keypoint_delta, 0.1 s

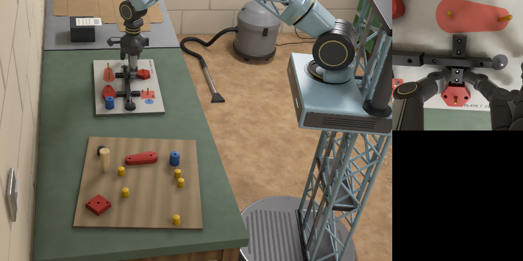R -170 1132 1849, -1 100 -1, -19 1 98, 18, tips 0 -22 176, 30 113 167, 0 19 178, -30 112 167. Base. Camera 2031, 5 61 79, 100 -9 0

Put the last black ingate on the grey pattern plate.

R500501500501500496499501505t500499500i500500500m500501500r500500500 B500500500
